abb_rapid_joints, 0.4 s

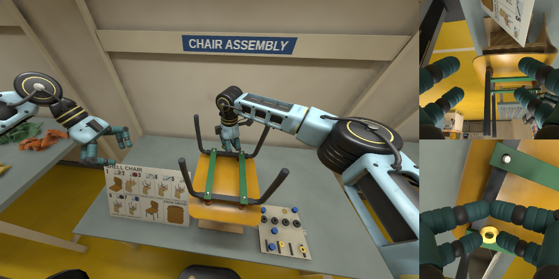R joints 93 11 -95 67 -89 91 38, 542 -38 1068, 2 -9 -100, -95 -31 1, 0, tips 19 -6 109, 19 7 108, -19 15 109, -19 -14 109. L joints 82 85 -68 111 -60 95 21, 386 307 1167, -7 -45 -89, 99 -16 0, 54, tips 19 35 117, 19 -35 118, -19 -35 118, -19 35 118. Torso joints 797. Base. Camera 136 9 1501, 72 6 -70, 8 -100 0
T_ROB_R: MoveAbsJ [93.5,10.6,-94.7,67.3,-88.9,91.1,38.2], vmax, fine, tool0;
T_ROB_R: g_MoveTo 0.0;
T_ROB_R: Set_thumb [18.6,-6.1,108.6];
T_ROB_R: Set_index [18.6,7.0,108.5];
T_ROB_R: Set_middle [-18.6,14.6,109.1];
T_ROB_R: Set_ring [-18.6,-14.5,109.0];
T_ROB_L: MoveAbsJ [82.0,85.2,-67.5,110.6,-59.6,94.8,20.9], vmax, fine, tool0;
T_ROB_L: g_MoveTo 53.6;
T_ROB_L: Set_thumb [18.6,34.8,117.5];
T_ROB_L: Set_index [18.6,-35.0,117.6];
T_ROB_L: Set_middle [-18.6,-34.9,117.5];
T_ROB_L: Set_ring [-18.6,35.2,117.9];
Set_torso [797.5];
Set_base [0.0,0.0,0.0];

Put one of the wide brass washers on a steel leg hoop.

T_ROB_R: MoveAbsJ [92.4,7.0,-95.2,59.6,-89.7,89.8,34.5], vmax, fine, tool0;
T_ROB_R: Set_thumb [18.6,-4.9,108.3];
T_ROB_R: Set_index [18.6,5.9,107.6];
T_ROB_R: Set_middle [-18.6,11.7,107.6];
T_ROB_R: Set_ring [-18.6,-11.6,107.5];
T_ROB_L: MoveAbsJ [82.0,85.2,-67.5,110.6,-59.6,94.7,21.0], vmax, fine, tool0;
T_ROB_L: Set_thumb [18.6,34.3,116.8];
T_ROB_L: Set_index [18.6,-35.4,117.7];
T_ROB_L: Set_middle [-18.6,-35.3,117.6];
T_ROB_L: Set_ring [-18.6,35.7,117.4];
Set_base [0.1,-0.1,0.0];
